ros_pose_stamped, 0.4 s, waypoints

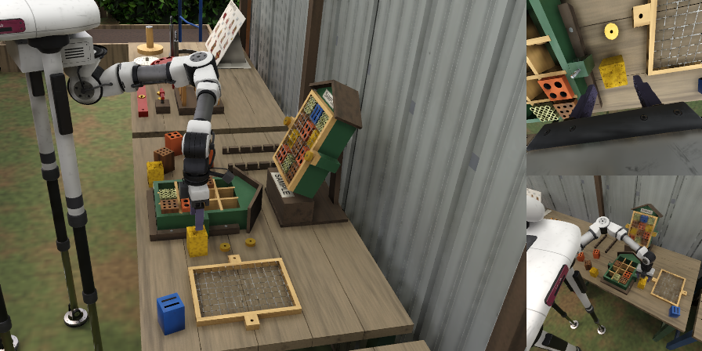R 350 -517 874, 0 0 -100, -28 -96 0, 65. Base. Camera -198 -1605 1730, 49 71 -51, 84 -54 6
pose: {position: {x: 0.3504, y: -0.5168, z: 0.8745}, orientation: {x: -0.990, y: 0.140, z: 0.001, w: 0.000}}
gripper: {position: 0.0653}
base: {forward: 0.0000, left: 0.0000, turn_left: 0.000}

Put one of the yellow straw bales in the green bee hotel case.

pose: {position: {x: 0.3521, y: -0.5172, z: 0.8337}, orientation: {x: -0.990, y: 0.140, z: 0.001, w: 0.000}}
